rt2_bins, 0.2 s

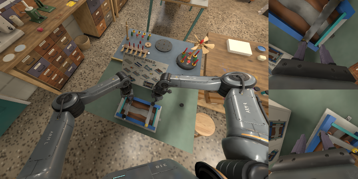R 416 -237 947, 0 0 -100, -99 -10 0, 50. L 469 -5 956, -1 0 -100, 7 100 0, 46. Base. Head -12 67. Camera 217 -12 1705, 38 -8 -92, -20 -98 0

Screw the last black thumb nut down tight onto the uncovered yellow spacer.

0 118 100 125 128 128 158 118 135 106 129 128 127 135 129 128 128 128 128 128
